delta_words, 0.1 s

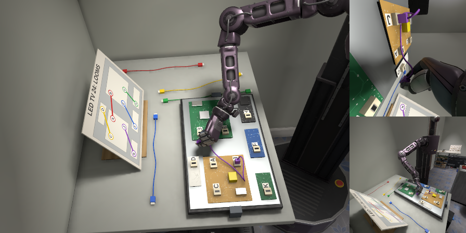R 36 945 636, -72 69 -2, 1 -2 -100, 1, tips 14 30 104, 13 50 106, 5 37 53, -8 36 47, -19 35 43. Base. Camera 1040, -5 78 63, 100 6 0

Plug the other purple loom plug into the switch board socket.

R left 3 down 26 away 1 tipaway 1 ccw 2 tipleft 2 close 1t500511496i503487495m500500500r500500500l500500500 B500500500
